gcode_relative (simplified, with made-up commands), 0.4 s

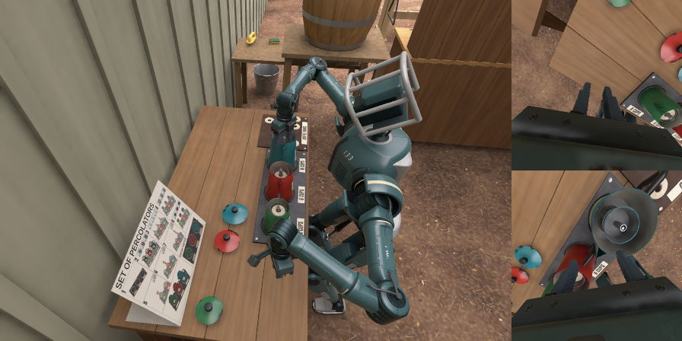R 353 -189 217, 0 1 -100, -64 -77 0, 69. L 330 429 222, 1 0 -100, 36 -93 0, 24. Base. Camera 347 860 1103, 8 -69 -72, -99 -12 0

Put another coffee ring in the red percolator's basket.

T1 G91 G1 X4.3 Y-92.3 Z5.7 A0.1 B0.0 C-2.6 S69.2
T2 G91 G1 X0.0 Y0.0 Z0.0 A0.0 B0.0 C0.0 S24.1
